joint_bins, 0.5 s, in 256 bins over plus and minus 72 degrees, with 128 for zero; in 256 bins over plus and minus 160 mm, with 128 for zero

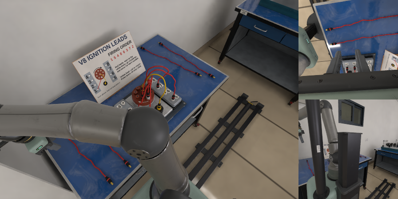R joints -12 11 25 95 -13 83 -49, 419 211 1170, -2 -19 -98, 100 -3 -1, 30. Torso joints 526. Base. Camera 25 131 1768, 41 -39 -82, -70 -72 0

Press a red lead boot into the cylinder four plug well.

121 136 124 134 125 135 165 70 128 128 128 128
